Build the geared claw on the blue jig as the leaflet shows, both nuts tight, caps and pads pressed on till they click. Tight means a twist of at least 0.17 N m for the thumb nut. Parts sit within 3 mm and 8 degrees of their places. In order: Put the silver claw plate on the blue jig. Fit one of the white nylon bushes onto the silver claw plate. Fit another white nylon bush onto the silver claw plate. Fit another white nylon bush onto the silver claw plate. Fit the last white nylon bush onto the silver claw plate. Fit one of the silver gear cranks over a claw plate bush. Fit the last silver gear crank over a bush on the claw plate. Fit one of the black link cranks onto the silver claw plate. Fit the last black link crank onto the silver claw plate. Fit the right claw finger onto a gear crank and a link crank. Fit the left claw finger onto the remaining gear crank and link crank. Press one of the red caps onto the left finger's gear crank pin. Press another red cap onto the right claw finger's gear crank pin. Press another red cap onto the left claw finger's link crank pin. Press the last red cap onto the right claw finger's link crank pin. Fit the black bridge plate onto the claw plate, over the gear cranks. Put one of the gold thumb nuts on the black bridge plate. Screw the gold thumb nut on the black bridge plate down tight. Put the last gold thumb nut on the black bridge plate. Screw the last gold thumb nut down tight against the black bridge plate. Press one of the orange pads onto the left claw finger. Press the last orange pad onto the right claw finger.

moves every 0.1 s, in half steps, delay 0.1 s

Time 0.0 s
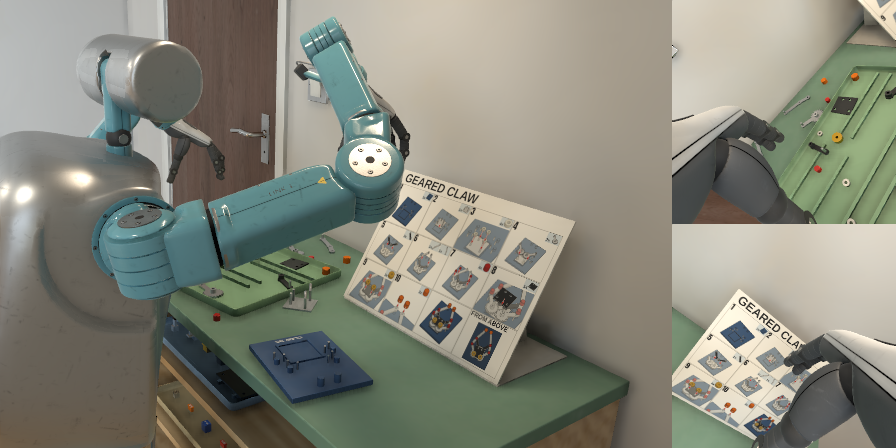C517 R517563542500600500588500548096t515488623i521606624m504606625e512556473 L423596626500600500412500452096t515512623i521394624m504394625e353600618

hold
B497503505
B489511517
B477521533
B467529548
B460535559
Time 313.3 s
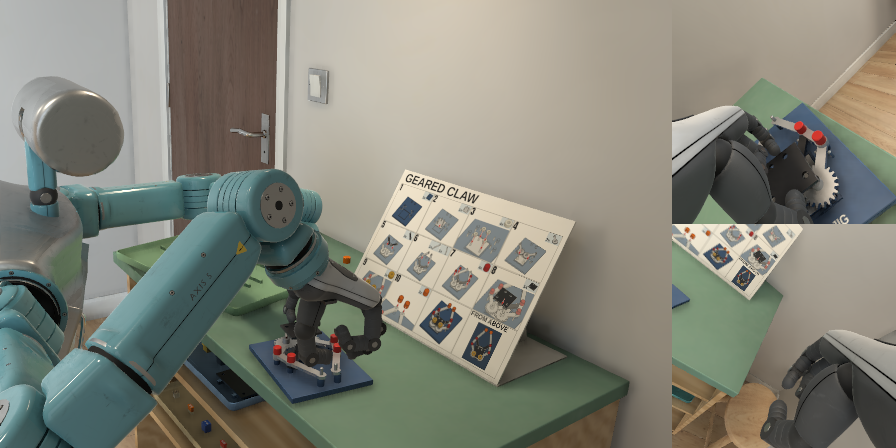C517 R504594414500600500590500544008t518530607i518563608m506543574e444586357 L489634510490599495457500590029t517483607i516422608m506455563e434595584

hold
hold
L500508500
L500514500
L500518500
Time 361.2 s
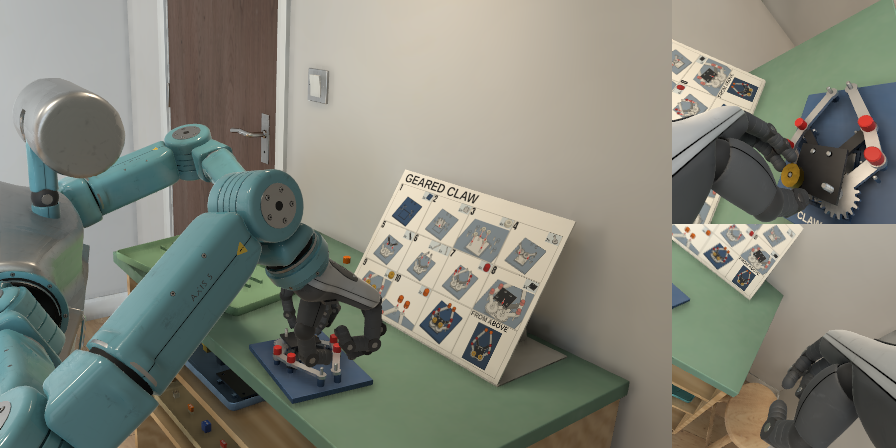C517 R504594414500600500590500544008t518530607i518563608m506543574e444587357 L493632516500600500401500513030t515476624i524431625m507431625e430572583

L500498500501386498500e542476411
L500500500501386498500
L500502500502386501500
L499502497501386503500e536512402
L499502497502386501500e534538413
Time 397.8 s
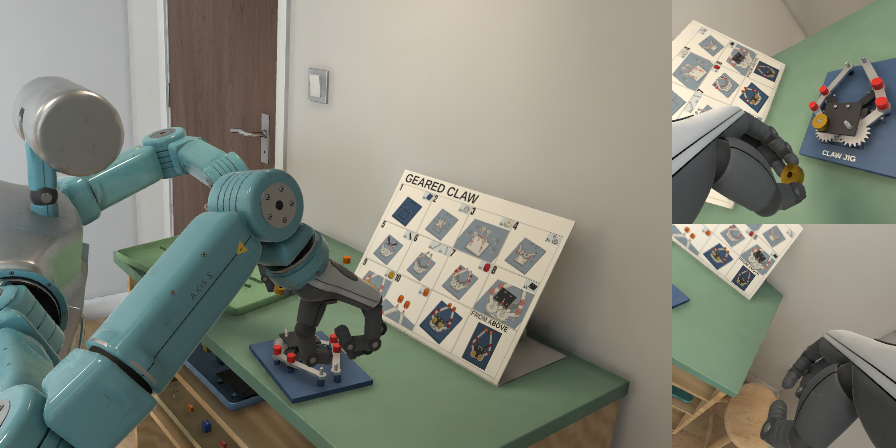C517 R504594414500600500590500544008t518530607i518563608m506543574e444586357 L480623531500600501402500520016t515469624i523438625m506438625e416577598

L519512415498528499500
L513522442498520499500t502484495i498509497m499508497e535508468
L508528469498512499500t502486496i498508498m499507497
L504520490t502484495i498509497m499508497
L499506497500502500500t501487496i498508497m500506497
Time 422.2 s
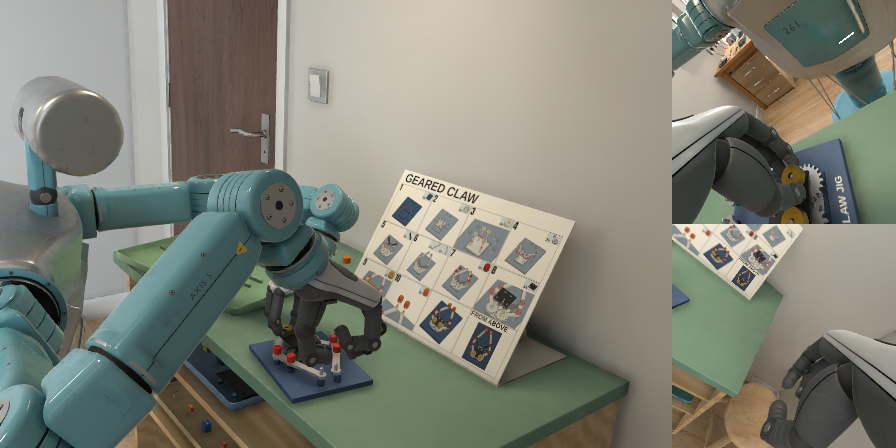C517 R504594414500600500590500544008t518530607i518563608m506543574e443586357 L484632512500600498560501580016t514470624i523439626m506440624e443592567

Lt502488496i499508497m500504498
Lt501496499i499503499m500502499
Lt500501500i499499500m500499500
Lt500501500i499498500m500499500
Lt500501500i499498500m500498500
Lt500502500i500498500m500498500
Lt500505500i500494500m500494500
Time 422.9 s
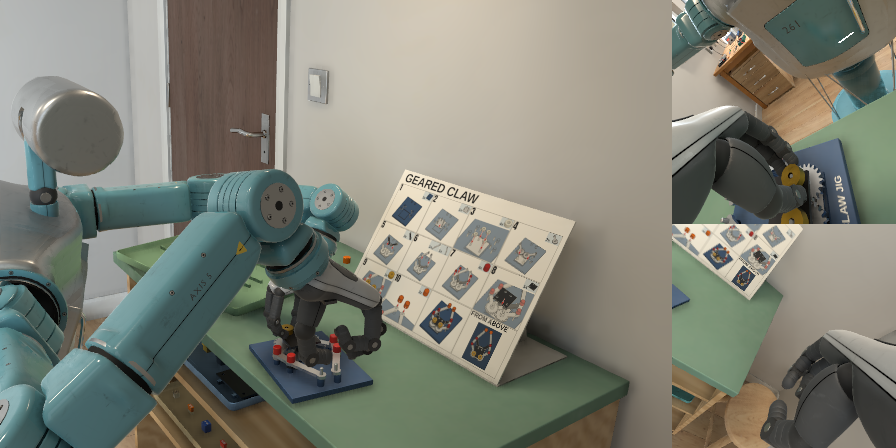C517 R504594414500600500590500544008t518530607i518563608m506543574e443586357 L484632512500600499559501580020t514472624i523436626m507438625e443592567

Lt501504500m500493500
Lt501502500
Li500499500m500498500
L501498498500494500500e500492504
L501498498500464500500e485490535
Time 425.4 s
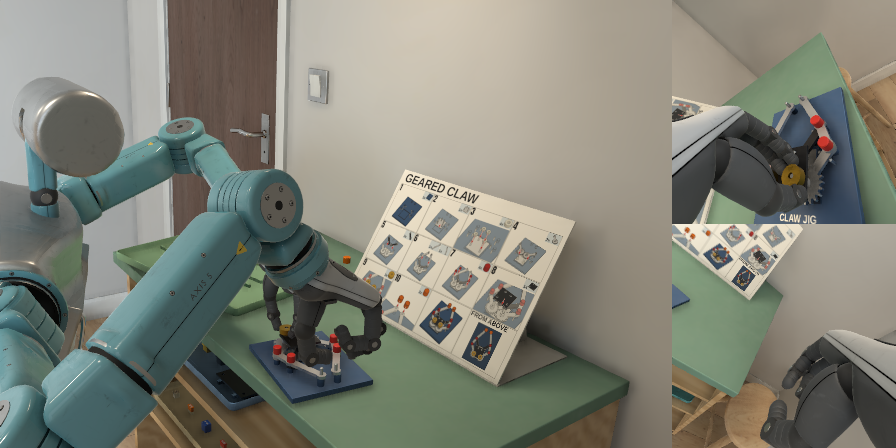C517 R504594414500600500590500544008t518530607i518563608m506543574e444586357 L484632512501600500414501551021t515472625i523437626m507436626e426570586

L500500500500502500500t500497499i500503499m500501499
L500502500500510500500t501488497i499506498m499503498
L499502502500522500500t502481495i499510497m499506497
L500502500499540502500m499507497
L500502500499558502500t501484495
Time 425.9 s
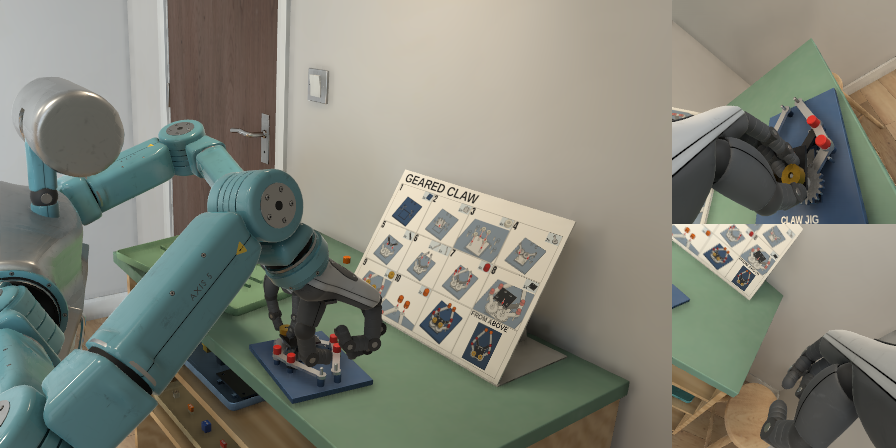C517 R504594414500600500590500544008t518530607i518563608m506543574e444586357 L484632512501600500418501557017t515470625i524438626m506439625e426571587

L501500498500574500500e515570510
L500502500501584498500t502482494i498511496m500507497
L500502500500590500500t502479493i497512495m500508496
L500502500500592500500t502479493i497513495m500509496
L500502500500594500500
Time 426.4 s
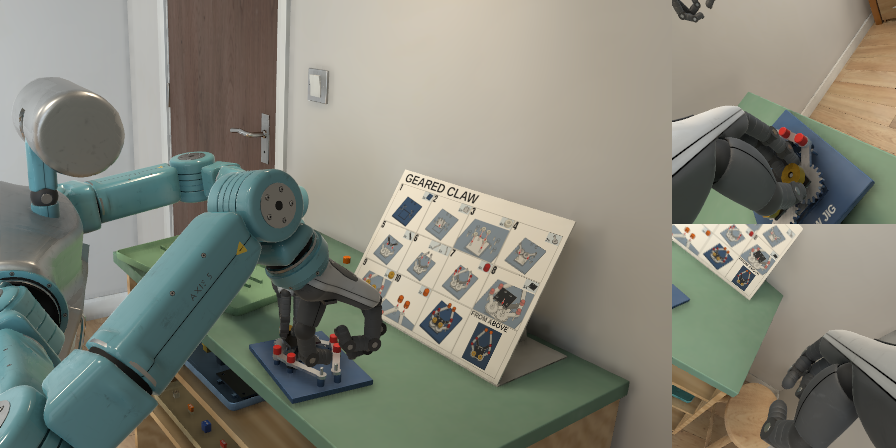C517 R504594414500600500590500544008t518530607i518563608m506543574e444587357 L484632512500600500470500595015t515469624i524438626m506439625e430586587

L500500500501594498500m500508497e547518433
L500500500501594498500
L500500500500590500500e541494417
L500500500500560500500
hold
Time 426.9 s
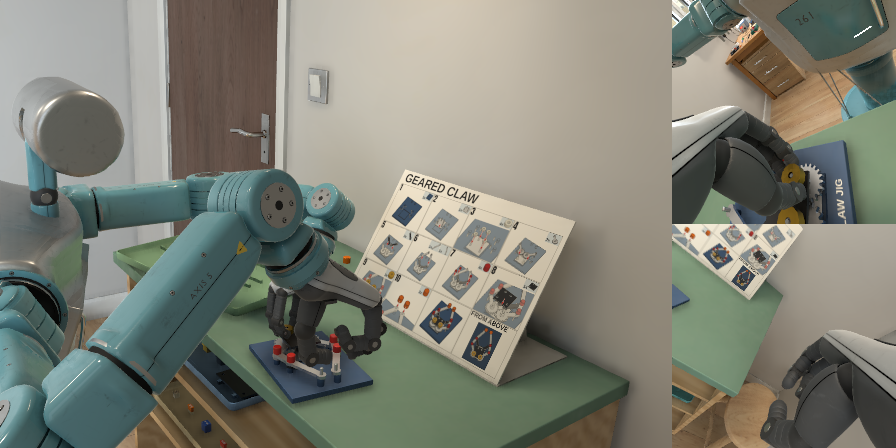C517 R504594414500600500590500544008t518530607i518563608m506543574e444586357 L484632512500600498551502586015t515470624i524438625m506440625e442591570

Lt502481494i498512496m499507497
Lt501485496i499510497m500505498
hold
Lt501492498i499506499m500503499
Lt500499500i499500500m500501500
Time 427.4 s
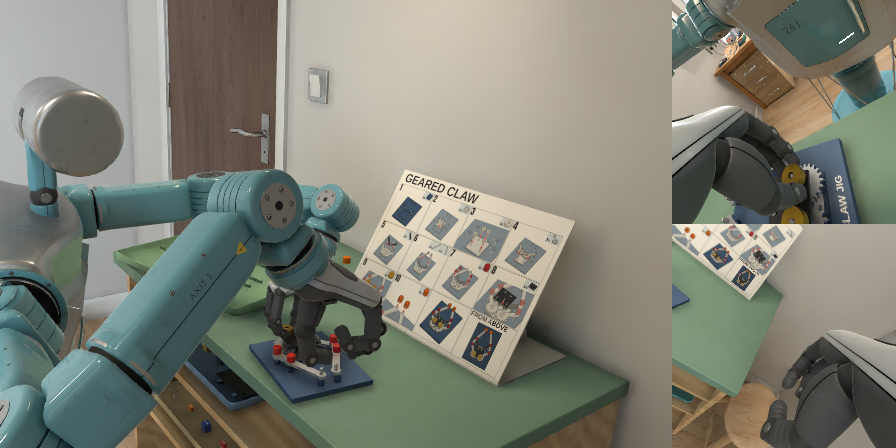C517 R504594414500600500590500544008t518530607i518563608m506543574e444586357 L484632512500600499559501580016t515470624i525439626m507440625e443591567

Lt500501500i499499500m500499500
Lt500501500i500498500m500499500
Lt500501499i500498499m500498499
L500500500t500502500i500498500m500497500
Lt500505500i500495500m500493500
Lt501503500
hold
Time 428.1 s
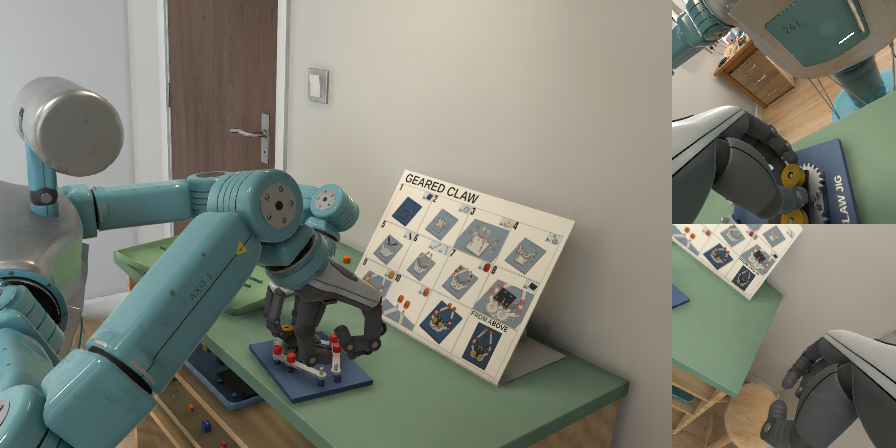C517 R504594414500600500590500544008t518530607i518563608m506543574e444586357 L484632512500600499559501580027t514475625i524433626m506433625e443591567

Lm500499500
L500500500500480500500
L500498500500438500500e470492562
L499498502500402500500
L499498502500388500500
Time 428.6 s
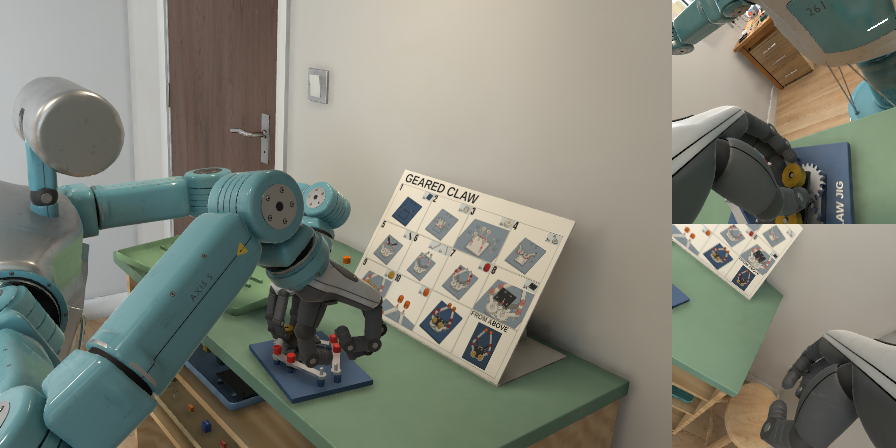C517 R504594414500600500590500544008t518530607i518563608m506543574e444586357 L484632512500600500534500594029t515475624i524431626m506431625e441590572

L499498502500390500500e445464572
L500498500498400499500e450440549
L498500499497406498500
L498500499498414499500e470424507
L498502499498420499500
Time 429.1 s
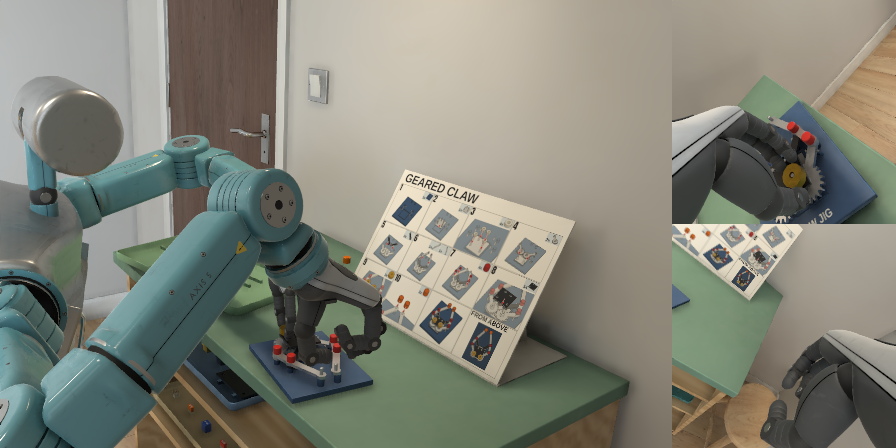C517 R504594414500600500590499544008t518530607i518563608m506543574e443586357 L484632512501600500446500584029t515475624i524431626m506431625e428579588

L500500500498426499500e490432475
L498498499497452501500
hold
L502502501
hold
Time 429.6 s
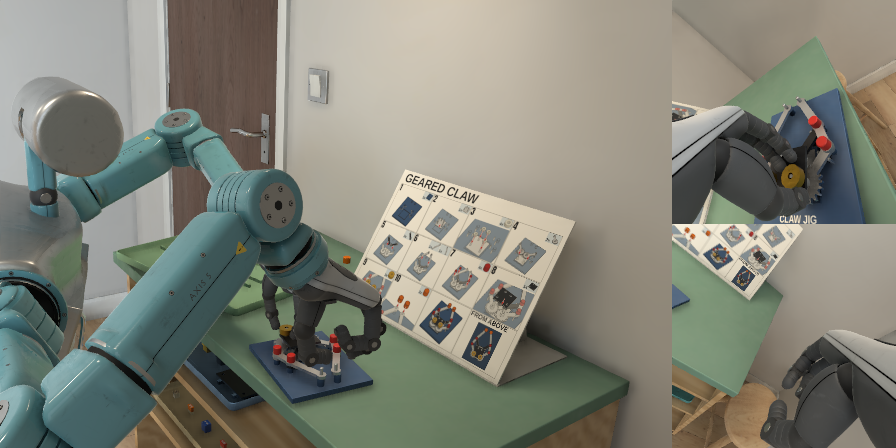C517 R504594414500600500590500544008t518530607i518563608m506543574e444586357 L484632512501600500416501554029t515475624i524431626m506431625e425566585

hold
Lt500495500i500507499m500505500
hold
Li500506500m500505500
Lt500501500i500504500m500505500
Li500499500m500505500
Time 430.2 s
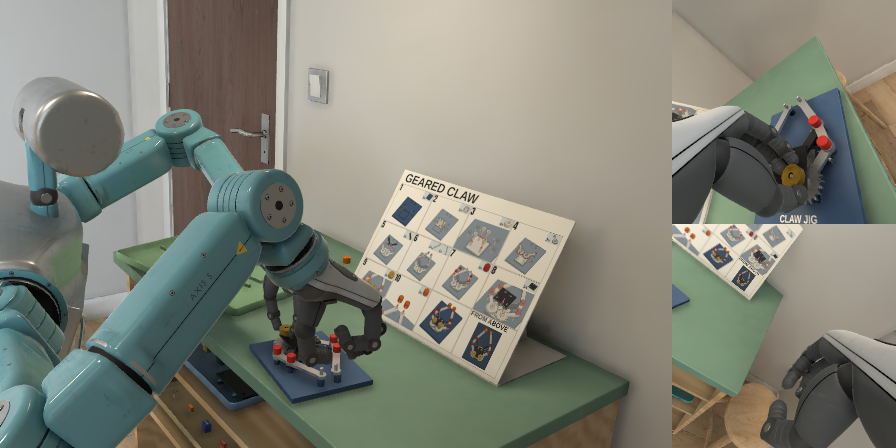C517 R504594414500600500590500544008t518530607i518563608m506543574e444586357 L484632512501600500416501554021t515472624i524437625m506436625e425566585

Lm500505500
L500500500500504500500t500496499i499503499m500501499
L500502500500514500500t501489498i499507499m500504498
L500502500500530500500
L498502499500550500500t501489498m500505498
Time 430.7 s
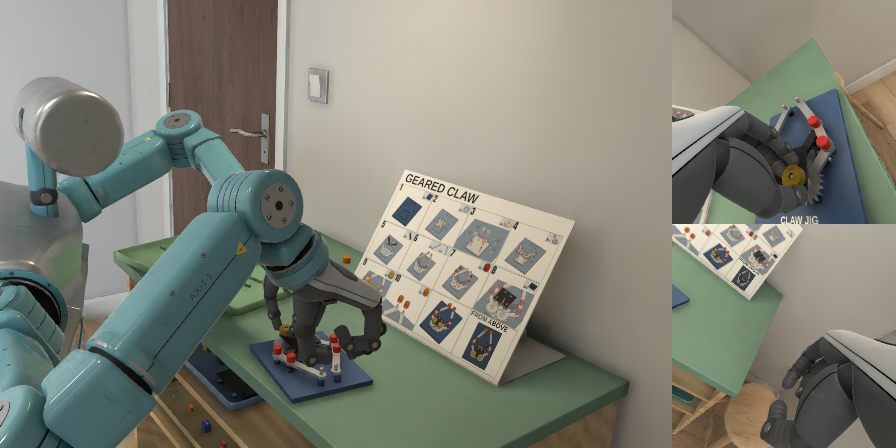C517 R504594414500600500590500544008t518530607i518563608m506543574e444586357 L484632512501600500418501558018t515472624i524438625m507439625e425567585

L498502499500568500500t501487497i499507498m499506498e513566517
L500502500500580500500t501486496i499508497m499506497
L500502500500588500500t501485495i498509497m499507497
L500502500500592500500t501483494i498510496
L500502500500592500500t501481493i498511496m500508496
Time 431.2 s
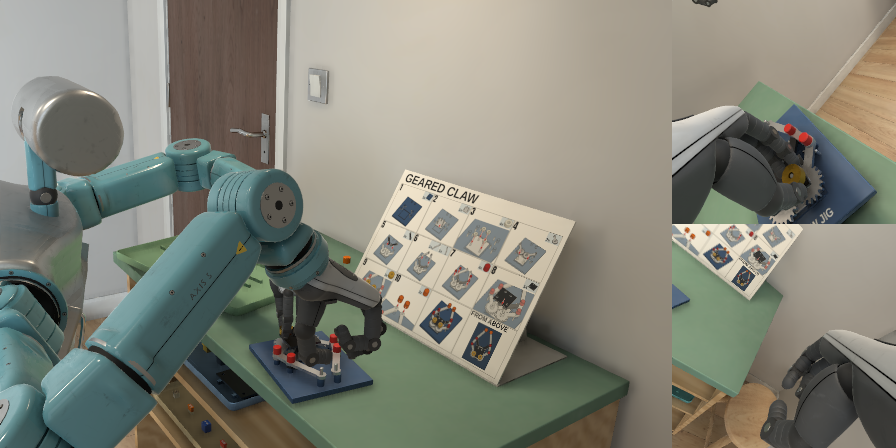C517 R504594414500600500590500544008t518530607i518563608m506543574e443586357 L484632512500600500466500594016t516470624i524438625m506440625e429582587

L500502500500592500500t501481494
L500502500501592498500t501482494i498512496e548516428
L500502500501590498500
L499500502501570498500
L499500502502536501500
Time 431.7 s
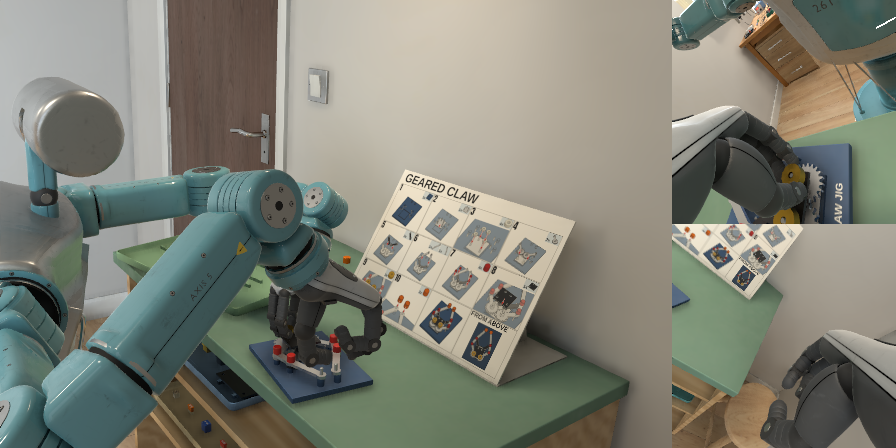C517 R504594414500600500590500544008t518530607i518563608m506543574e444587357 L484632512500600499546501589015t516470624i524438625m506440624e441590572

Lt500485495i499510497m500506498
Lt500487496i499509497m500505498
L499500502501500498500t501485495i499510497
Lt502482494i498511496m500507497
Lt502481494
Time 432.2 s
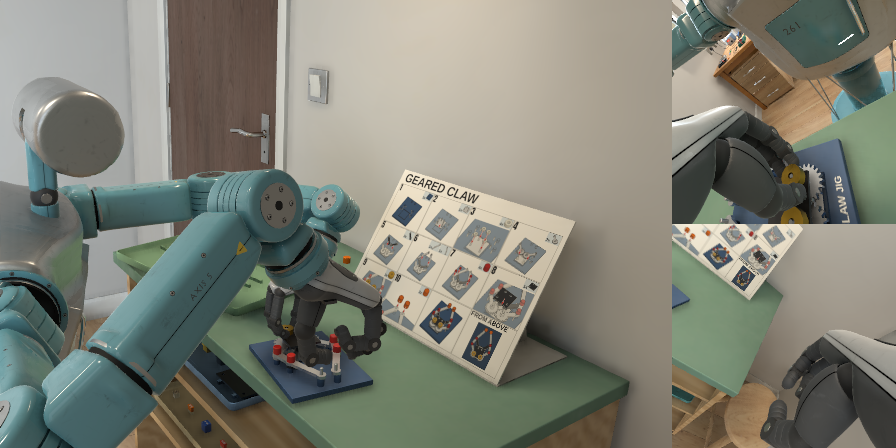C517 R504594414500600500590500544008t518530607i518563608m506543574e444587357 L484632512499600499560501580016t515470624i524439625m506440625e443591567

Lt501486496i498508498m500506498
Lt500495499i500503499m500502499
Lt500501500i500499500m500499500
Lt500501500i500499500m500499500
Lt500502500i500498500m500498500
Lt500502500i500498500m500498500
Lt500505500i500494500m500494500
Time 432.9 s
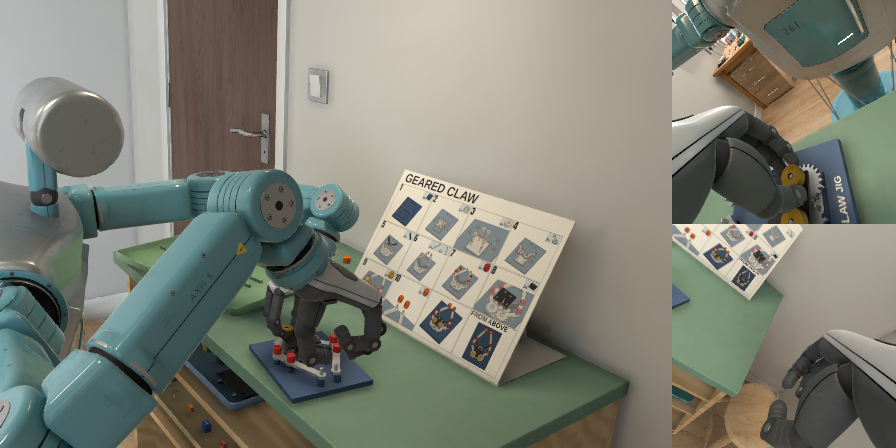C517 R504594414500600500590500544008t518530607i518563608m506543574e444587357 L484632512500600499560501580020t514472624i524437625m506438625e443590567

Lt501503500m500493500
hold
Lm500498500
L501498498500492500500
L502498501500454500500e479494544
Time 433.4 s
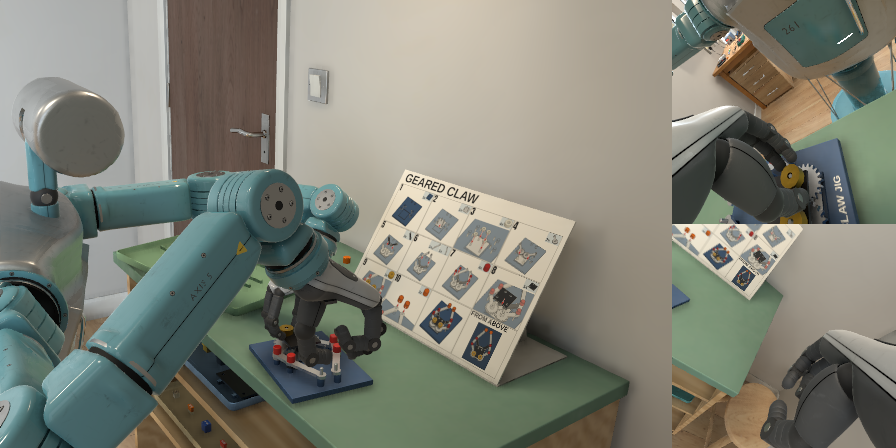C517 R504594414500600500590500544008t518530607i518563608m506543574e444587357 L484632512500600499560501580030t515476624i524431625m506430625e443590567

L502498501500414500500
L499498502500392500500e444480592
L498498499498388499500
L498500499498396499500e448452559
L498500499498404499500e457432534
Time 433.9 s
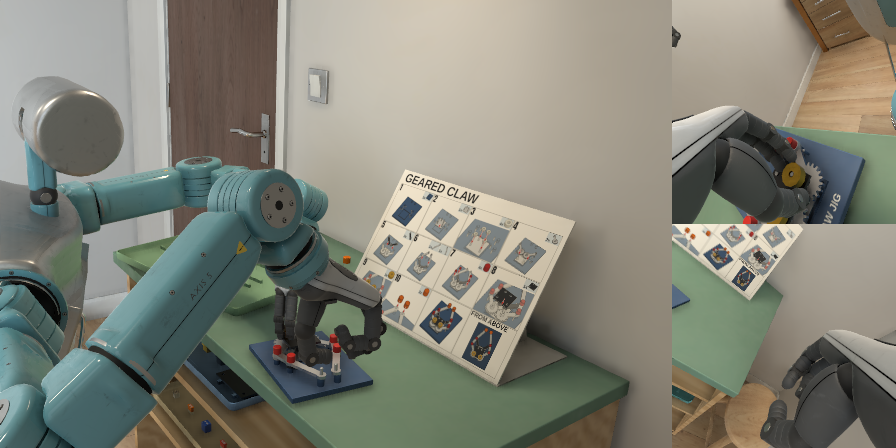C517 R504594414500600500590500544008t518530607i518563608m506543574e443586357 L484632512500600501493499600030t515476624i524431625m506431625e433586584

L498500499498412499500e463418514
L498500499497418498500
L498500499497422501500
L500502500497440501500
Le495472490
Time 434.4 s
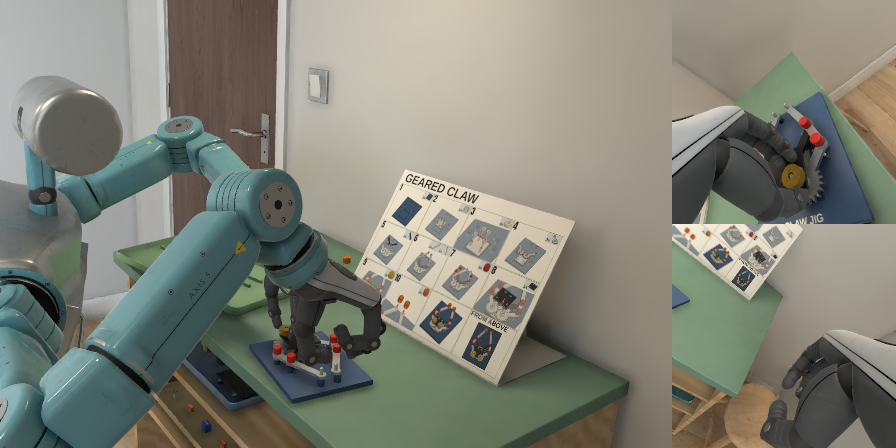C517 R504594414501600500590499544008t518530607i518563608m506543574e443586357 L484632512501600500424500565030t515476624i524431625m506431625e425568586

hold
hold
hold
hold
L500500500500498500500i500501500
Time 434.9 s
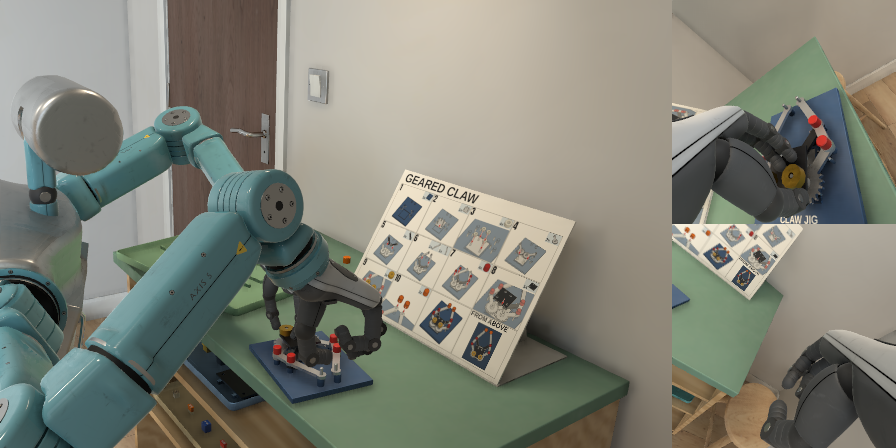C517 R504594414500600500590500544008t518530607i518563608m506543574e443586357 L484632512501600500417501555030t515476624i524431625m506431625e425564585

Lt500496500i500505500m500505500
hold
Li500506500m500505500
Lt500497500i500506500m500505500
Lt500501500i500506500m500505500
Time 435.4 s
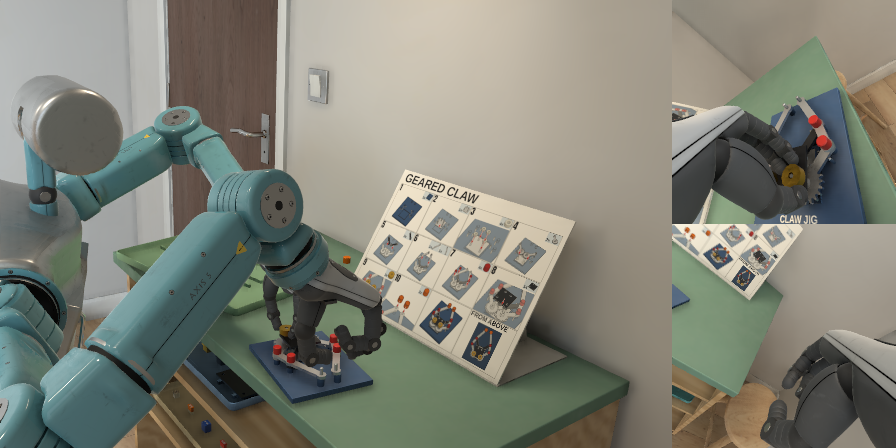C517 R504594414500600500590500544008t518530607i518563608m506543574e443586357 L484632512501600500416501554021t515473624i524437626m506436625e425564584

Li499501499m500505500
L500500500500506500500t500499500i499503499m500500499
L497502501500516500500t501490498i499506498m500503498
L499502502500534500500t501483496i498510498m499507497
L500500500502552501500t502480494i498513496m499509496
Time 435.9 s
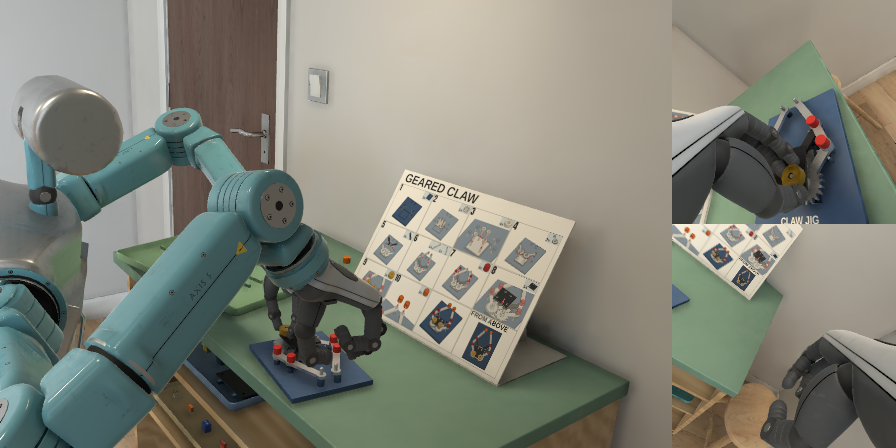C517 R504594414500600500590500544008t518530607i518563608m506543574e443586357 L484632512501600500419501559018t515472624i524438626m507439625e425565585

L500500500502568501500e517574518
L500502500500582500500t502481494i498514495m500509496
L499502502500588500500
L500500500500590500500m500508497
L500500500500592500500
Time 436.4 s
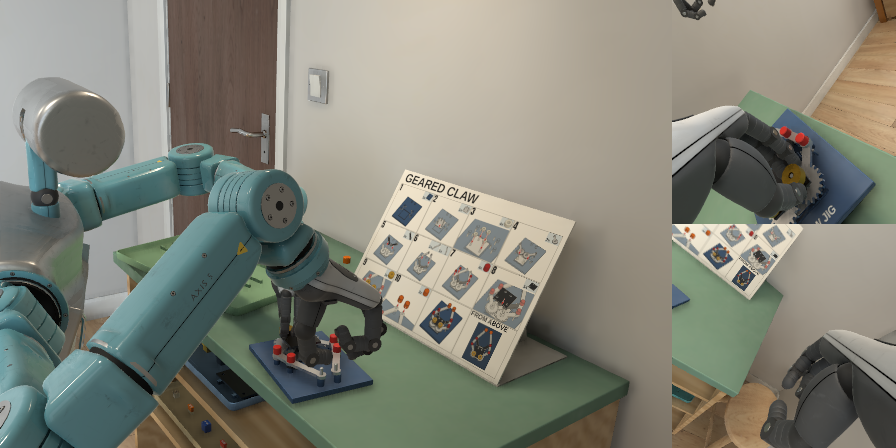C517 R504594414500600500590500544008t518530607i518563608m506543574e444587357 L484632512500600500468501595015t515470624i525439626m506440624e430582587

L499502502500592500500
L499502502501590498500e545514429
L499502502501590498500
L499500502501568498500
L499500502502532501500
